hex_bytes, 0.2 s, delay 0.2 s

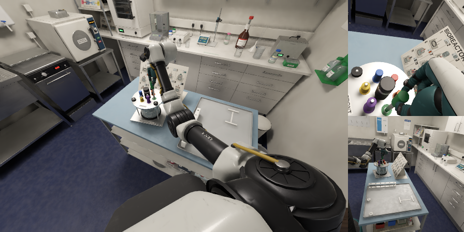R -131 397 591, -17 98 -13, -53 2 85, 7, tips 15 31 124, 15 61 125, 7 45 63, -10 42 56, -22 41 51. Base. Head -25 50. Camera 688, 0 77 64, 100 0 0

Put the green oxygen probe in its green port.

7DD80388A800800800FFF800800800800800800800800800800800800800800800800800800800800
